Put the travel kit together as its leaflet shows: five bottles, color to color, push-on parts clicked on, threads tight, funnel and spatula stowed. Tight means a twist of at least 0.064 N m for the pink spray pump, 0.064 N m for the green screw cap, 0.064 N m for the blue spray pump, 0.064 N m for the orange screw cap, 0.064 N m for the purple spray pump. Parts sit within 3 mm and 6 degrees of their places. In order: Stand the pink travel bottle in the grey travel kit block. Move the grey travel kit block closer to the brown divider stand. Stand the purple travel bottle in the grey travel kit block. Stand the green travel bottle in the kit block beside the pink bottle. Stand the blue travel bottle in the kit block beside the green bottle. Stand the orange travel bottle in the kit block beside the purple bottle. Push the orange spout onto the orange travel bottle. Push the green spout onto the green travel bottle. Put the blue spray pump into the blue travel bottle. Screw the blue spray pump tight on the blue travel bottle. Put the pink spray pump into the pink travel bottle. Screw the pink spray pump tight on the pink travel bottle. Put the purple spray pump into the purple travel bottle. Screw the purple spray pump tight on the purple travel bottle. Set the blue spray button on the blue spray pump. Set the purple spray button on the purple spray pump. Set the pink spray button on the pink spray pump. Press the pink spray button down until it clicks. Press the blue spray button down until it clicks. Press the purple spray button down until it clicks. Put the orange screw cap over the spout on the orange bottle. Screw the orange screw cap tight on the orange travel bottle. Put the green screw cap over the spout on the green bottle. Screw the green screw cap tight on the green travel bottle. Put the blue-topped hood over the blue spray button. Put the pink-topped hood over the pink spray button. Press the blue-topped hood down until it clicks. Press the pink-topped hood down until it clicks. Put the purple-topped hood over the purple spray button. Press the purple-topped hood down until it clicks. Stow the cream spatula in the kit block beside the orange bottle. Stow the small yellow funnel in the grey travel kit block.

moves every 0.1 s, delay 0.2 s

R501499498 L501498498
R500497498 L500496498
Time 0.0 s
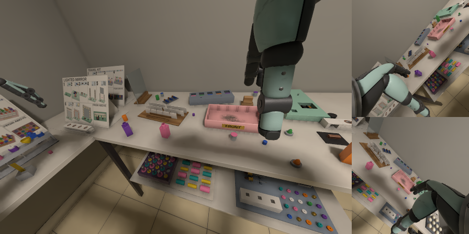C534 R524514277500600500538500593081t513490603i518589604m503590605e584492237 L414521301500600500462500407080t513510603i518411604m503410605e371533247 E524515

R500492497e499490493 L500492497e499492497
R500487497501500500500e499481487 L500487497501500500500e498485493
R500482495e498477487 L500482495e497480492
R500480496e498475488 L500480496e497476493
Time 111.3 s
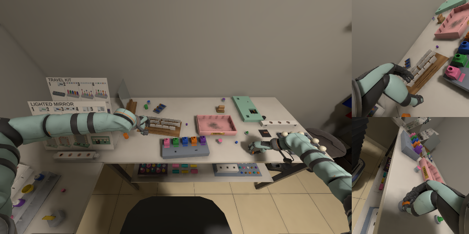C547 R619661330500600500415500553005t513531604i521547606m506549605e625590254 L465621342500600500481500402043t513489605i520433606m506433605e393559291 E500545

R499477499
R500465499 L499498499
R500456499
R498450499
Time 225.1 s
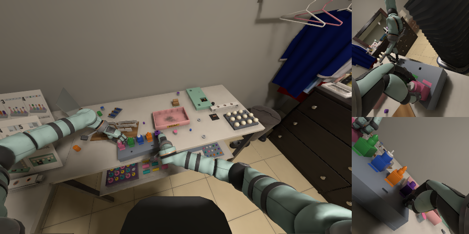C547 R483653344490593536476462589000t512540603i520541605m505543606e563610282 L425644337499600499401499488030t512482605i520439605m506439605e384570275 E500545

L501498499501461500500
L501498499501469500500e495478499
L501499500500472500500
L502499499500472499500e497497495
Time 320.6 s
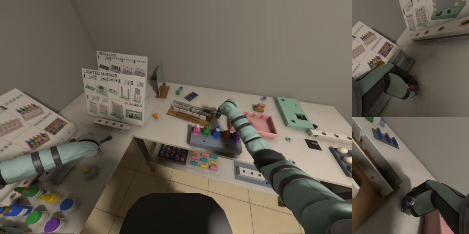C549 R577648380500600500528500596008t513528605i520548606m505549605e586600285 L399648319500600500585500447008t513471605i521453606m505449605e376572254 E500545

Ri499497499 Lt501493498i499500499m500503499
Li499501499
Rt500505499 Lt501495499
Li500503499m500504499
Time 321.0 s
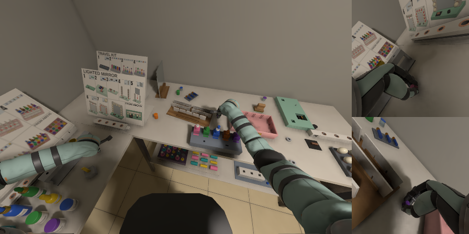C549 R577648380500600500528500596008t513529604i520549605m505549605e586600285 L399648319500600500585500447006t513470604i520454606m506448605e376572254 E500545

hold
R501497499 L500497499
R500489499 L500489499
R500480498 L501480499
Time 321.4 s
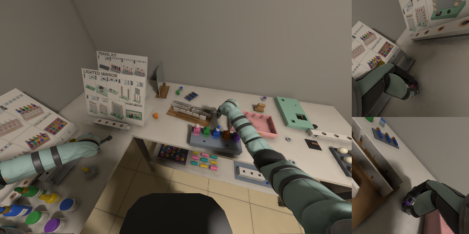C549 R577648380500600500528500596008t513528605i520549605m505549605e586600285 L399648319500600500585500447006t513470605i520454605m506449605e376572254 E500545

R502471495500501500500 L503472500500502501500
R503465488500502500500 L506467501500505501500t500494498e496479503
R506468475500504500500t500506498 L512471504500510500500
R509473462500506500500t500507498m500497499 L517477506500514500500
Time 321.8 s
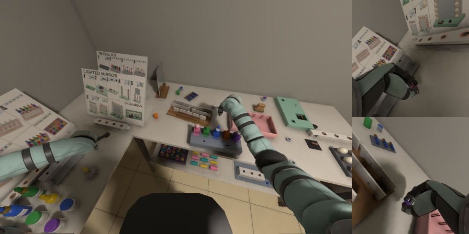C549 R577639379500600500529500596008t513528605i520549605m505549605e587600284 L400639319499600500584501445006t513470605i521454605m506449605e375568254 E500545

R510476456500507500500i499496499e510517473 L520481508500516500500
R511477455499507500500t501507498e507516474 L520483508500517500500t501494498m499504498
R510477455499507500500m500496499e501516476 L520484508500517500500
R510477455499508500500e496515477 L519484508500517500500
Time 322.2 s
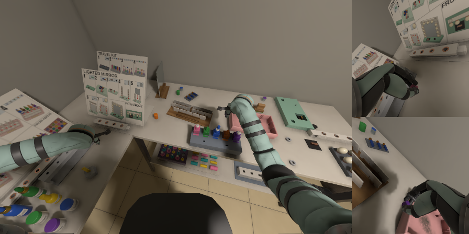C549 R581627363500600501538499593007t512529604i520549605m505549605e591607275 L407630323499600500570501428006t513470604i521454605m506449605e374562255 E500545

R510477455499508500500e492514479 L519484509500517500500i499502499
R510479456499507500500e488514481 L520484508500517500500t500494498
R509488463499506500500e489512484 L520484508500518499500
R506497473499505500500e493509485 L519484508500518499500t499494498
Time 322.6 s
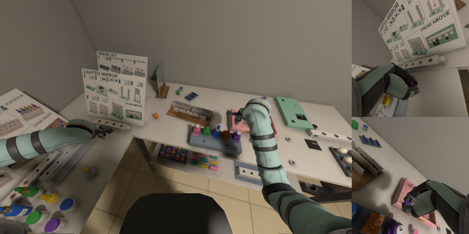C549 R585617343500600501548499588007t513529604i520549606m506549606e591614264 L416623327499600500548501413005t514470604i520455605m505449605e374559257 E500545

R503506485 L519484508500517500500
R502511495 L520484508500517500500
R501508498 L520484509500517500500
L520484508500517500500
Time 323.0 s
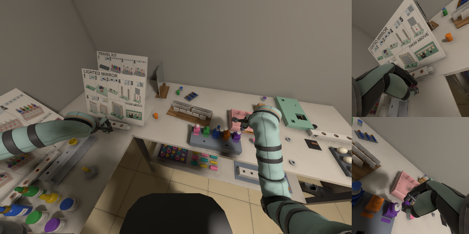C549 R587618334500600500553500585007t513529604i520549606m506549606e589618255 L425616331499600500520500402005t513470604i520454605m505449605e375556260 E500545

L519484507500517499500
L519484507500516499500
L517486507500514500500
L513489505500511500500
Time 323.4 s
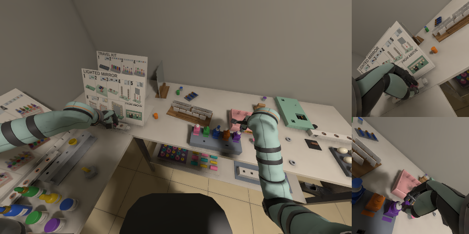C549 R587619333500600500553500585007t513529604i520549606m506549606e589618255 L433610335499600500497500400005t513470604i520454605m505449605e375555263 E500545

L507493502500506500500
hold
hold
hold
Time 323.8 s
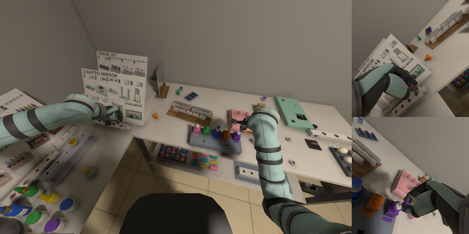C549 R587619333500600500553500585007t513529604i520549606m506549606e589618255 L437607337499600500483500401005t513470604i520454605m505449605e377555266 E500545

hold
L500499499
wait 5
R500502501499500499500
R500504503
R500504502499500500500
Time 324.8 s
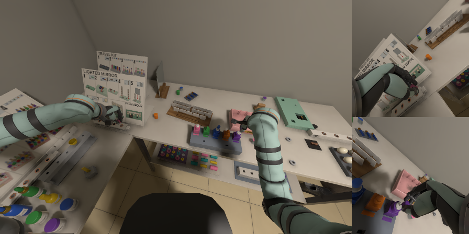C549 R587619334500600500553500585007t513529604i520549606m506549606e589618255 L437607337499600500483500401005t513470604i520454605m505449605e377555266 E500545

R500503500 Lt499494499m500505498
R500502499
R501502498
hold
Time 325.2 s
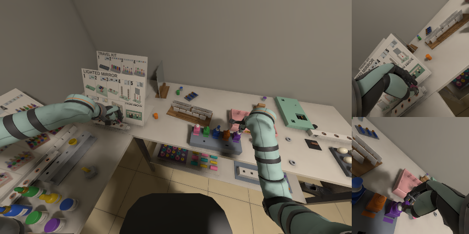C549 R587621334501600498553501585007t513529604i520549606m506549606e589618255 L437607337499600500483500401005t513470604i520455605m505449605e377555266 E500545

hold
L501499499
hold
hold
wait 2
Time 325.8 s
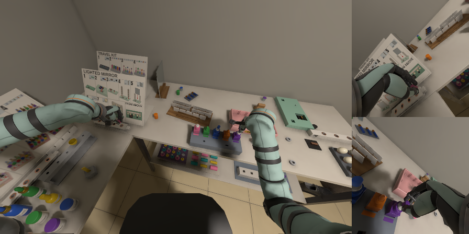C549 R587622334501600498553501585007t513529604i520549606m506549606e590618255 L437607337499600500483500401005t513470605i520455605m505449605e377555266 E500545

R500499499
Rt500505499i500497499m500497499
Rt500502500i500499500m500499500
R501499499t500499500i500501500m500501500
Rt500499500i500502500m500502500
Rt500498500i500502500m500502500
Rt500498500i500503500m500503500
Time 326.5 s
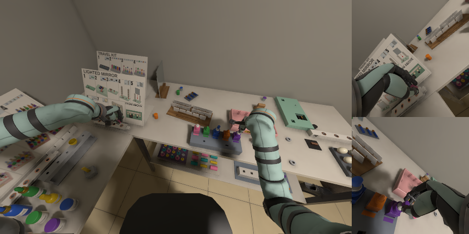C549 R587621334501600498553501585010t513527605i520550606m506550606e589618255 L437607337499600500483500401005t513470605i520455605m505449605e377555266 E500545

Rt500495500i500506500m500507500
R500498499t500494500i500507500m500508500 Lt499494498i500501500
hold
Rm500502500
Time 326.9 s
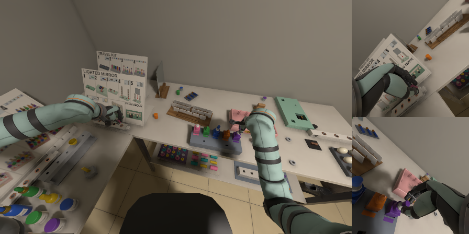C549 R587622334501600498553501585018t512524605i520554606m506554606e589618255 L437607337499600500483500401005t513470605i520455605m505449605e377555266 E500545

hold
hold
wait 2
R501490499 L509499500500501500500
R500481499 L520500500
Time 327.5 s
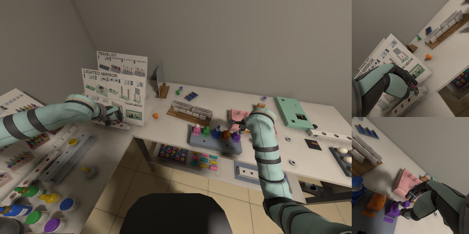C549 R587621334501600498553501585025t512520605i520558606m506558606e589618255 L437607337499600500483500401005t512470605i520454605m505449605e377555266 E500545

R496478500500495500500 L531500501500501500500
R493478501500490500500 L539500503500502500500
R491484501500486500500e504495508 L545501503500502500500
R489490501500484500500 L549501503500502499500
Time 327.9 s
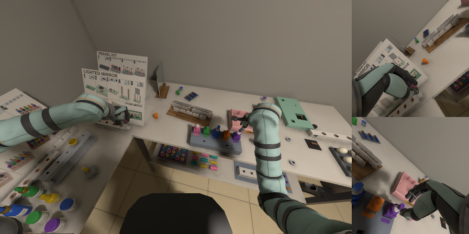C549 R586614335501600498548501588025t512520605i520558606m506558606e587617258 L448607338499600500482500402005t512470605i520454605m505449605e380559272 E500545

R488493501501483500500 L551501502
R488494501501483500500 L550501502501502500500
R488494501500483501500 L549501503501502500500
R488494501500482501500 L549501503500502500500
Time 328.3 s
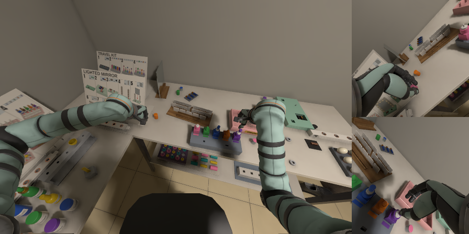C549 R581610336501600499525500597025t512520605i520558606m506558606e589616261 L469609339500600500479499402005t512470605i520454605m505449605e393567286 E500545

R488494501501482501500 L549501502500502500500
R488494501501483501500 L550501502500502499500
R489494500500485501500 L549501503501502499500
R491495500500488500500 L549501503501502499500
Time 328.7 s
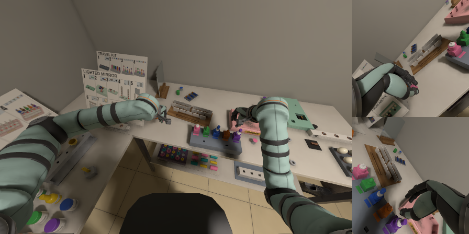C549 R575608336501600500498500600025t512520605i520558606m506558606e592614262 L491610341499600499476499403005t512470605i520454605m505449605e411571298 E500545

R495496500500493500500 L549501502500502499500
L548502502500502500500
R499498499 L548501503501502499500
L547501503501502499500
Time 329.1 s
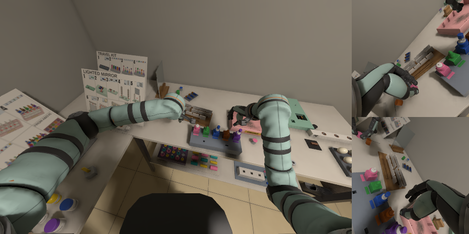C549 R572607337501600500483500599025t512520605i520558606m506558606e593612263 L513611343499600499473499404005t512470605i520454605m505449605e431573305 E500545

L538506502
L526510501
L513512501
L503513500500501499500
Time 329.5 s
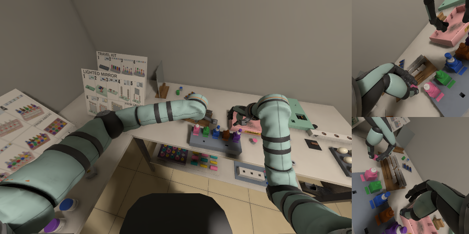C549 R572607337500600500483500599025t512520605i520558606m506558606e593612263 L532614344499600499471499404005t512470605i520454605m505449605e451573306 E500545

L499508499
hold
hold
hold
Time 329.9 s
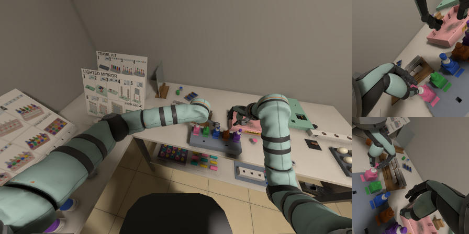C549 R572607337500600500483500599025t512520605i520558606m506558606e593612263 L535619344500600499470499404005t512470605i520454605m505449605e455576304 E500545

hold
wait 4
R498498499 L498498499
R497498499
L498498499
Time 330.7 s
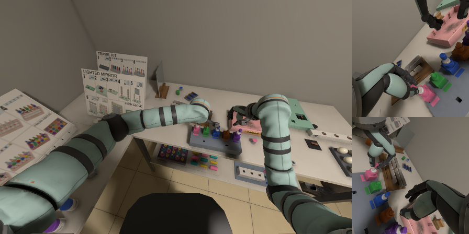C549 R572607337500600500483500599025t512520605i520558606m506558606e593612263 L535619344500600499470499404005t512470605i520454605m505449605e454576305 E500545

hold
hold
hold
hold
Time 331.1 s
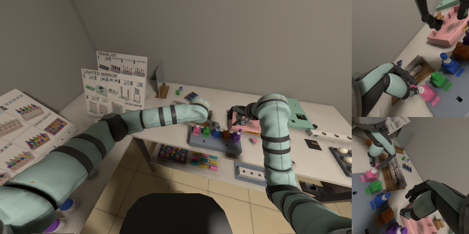C549 R571607337500600500483500599025t512520605i520558606m506558606e593612264 L534619344500600499470499404005t512470605i520454605m505449605e454576305 E500545

hold
L500501500t500494498
L501504500501500500500
L500504499
L499503499
L499502499e500498501
L499501499
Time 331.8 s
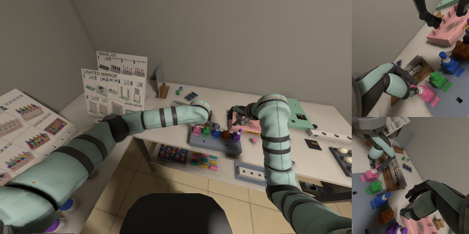C549 R571607337500600500483500599025t512520605i520558606m506558606e593612264 L535620345500600500470500404005t513470604i520454605m505449605e455576304 E500545

hold
hold
hold
hold
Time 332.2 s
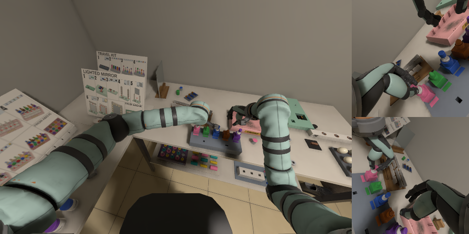C549 R571607337500600500483500599025t512520605i520558606m506558606e593612264 L535621345500600500470500404005t513470604i520455605m505449605e455576304 E500545

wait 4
L499498499t500495499m500504499
Lt500498500m500501500
Lt500501500i500499500m500499500
Lt500501500i500498500m500499500
Lt500502500i500497500m500498500
Lt500503500i500497500m500497500
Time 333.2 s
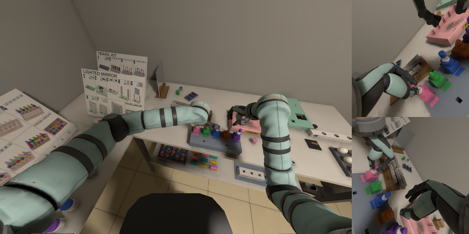C549 R571607337500600500483500599025t512520605i520558606m506558606e593612264 L535621345500600500470500404007t513471605i520454605m505448605e455576304 E500545

Lt500506500i500493500m500494500
Lt500507500i500490500m500493500
Lm500496500
Lm501500500
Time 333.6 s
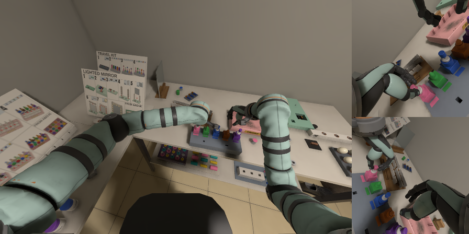C549 R571607337500600500483500599025t512520605i520558606m506558606e593612264 L535621345500600500470500404016t513475605i520449605m505443605e455576304 E500545

hold
Lm500501500
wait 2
Rt504502500i500503500m500501500
Rt524513498i501515500m500510502
Rt540529487i502539493m500536501
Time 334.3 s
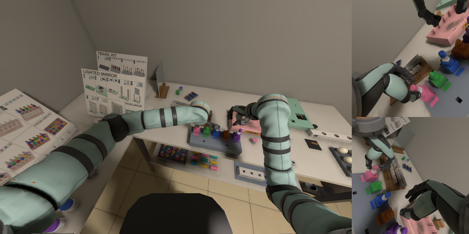C549 R571607337500600500483500599025t513521605i520559606m506558606e593612264 L535621345500600500470500404024t513479605i520442605m505442605e455576304 E500545

Rt540544473i502552481m499552493
Rt519551463i501542480m498553482
Rt497543467i500522486
Rt489525481i500508493
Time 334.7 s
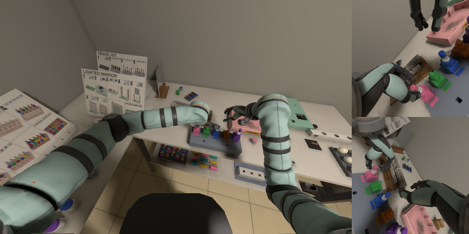C549 R571607337500600500483500599035t560561582i522609592m505608602e593612264 L535621345500600500470500404024t513479605i520442605m505442605e455576304 E500545

Rt493510492i500506493m499508493
Rt493504499m500505495
Ri500504496m500504496 L499493499
Rm500503497 L499484499
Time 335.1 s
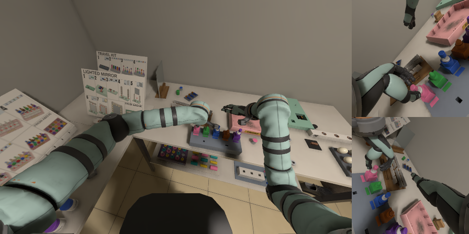C549 R571607337500600500483500599023t551585563i522618584m504625589e593612264 L535621345500600500470500404024t513479605i520442605m505442605e455576304 E500545

L494477498
Rt501500500 L484474497500499500500
R495500500501500501500 L472475495500498500500
R488503503504500502500 L460479494500498500500
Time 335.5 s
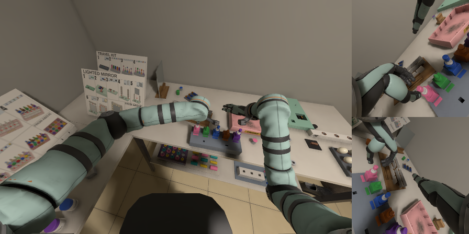C549 R571607337500600500483500599025t547587563i523621581m504629586e593612264 L533614344500600500471500404024t513479605i520442605m505442605e453574305 E500545

R479506506506501502500 L452483494500498500500
R472510509509502503500t499501500 L450483494499497500500
R466513511511502505500 L450484493499497500500
R462515513512502506500 L451483493
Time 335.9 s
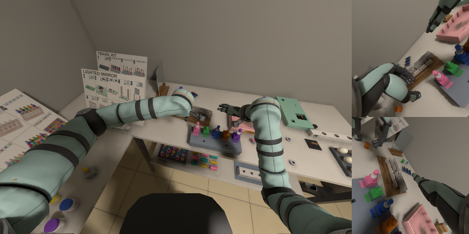C549 R565610340497600507484493599026t548587563i523621581m504629585e589614262 L515606342500600501474501403024t513479605i520442605m505442605e438571306 E500545

R460517514513502506500 L451483493499498501500
R459517514514502506500 L451483494499497501500
R459517514514502506500e489505491 L452484494499497500500
R460517515514501505500e494502496 L452484493500497500500
